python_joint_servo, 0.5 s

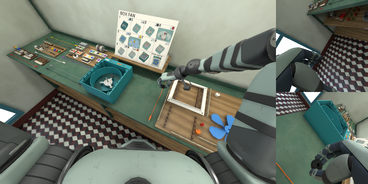R joints 144 7 -8 111 -39 -20 -63, 466 -147 173, 0 1 -100, 34 94 1, 18, tips 13 24 104, 20 55 105, 5 54 105, -8 36 47. L joints 153 33 -103 127 -58 8 -34, 139 581 174, 0 1 -100, -63 -78 -1, 81, tips 13 10 103, 18 -89 104, 3 -89 105, -11 -90 102. Torso joints 719. Base. Head 2 57. Camera 118 -8 639, 54 3 -84, 4 -100 -1
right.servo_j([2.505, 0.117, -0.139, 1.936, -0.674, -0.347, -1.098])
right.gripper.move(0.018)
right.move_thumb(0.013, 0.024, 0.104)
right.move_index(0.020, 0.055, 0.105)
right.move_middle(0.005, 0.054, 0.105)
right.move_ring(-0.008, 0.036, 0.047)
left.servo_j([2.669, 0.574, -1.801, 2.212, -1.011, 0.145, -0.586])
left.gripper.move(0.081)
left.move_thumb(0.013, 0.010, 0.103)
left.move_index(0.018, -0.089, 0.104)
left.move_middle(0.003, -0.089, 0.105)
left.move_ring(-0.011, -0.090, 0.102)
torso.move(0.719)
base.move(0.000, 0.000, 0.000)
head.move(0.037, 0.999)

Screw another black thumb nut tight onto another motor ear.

right.servo_j([2.515, 0.126, -0.152, 1.951, -0.679, -0.347, -1.115])
right.gripper.move(0.003)
right.move_thumb(0.014, 0.037, 0.100)
right.move_index(0.019, 0.048, 0.103)
right.move_middle(0.005, 0.048, 0.103)
left.servo_j([2.680, 0.566, -1.824, 2.233, -1.025, 0.141, -0.611])
base.move(0.040, 0.096, 0.185)
head.move(0.035, 0.998)
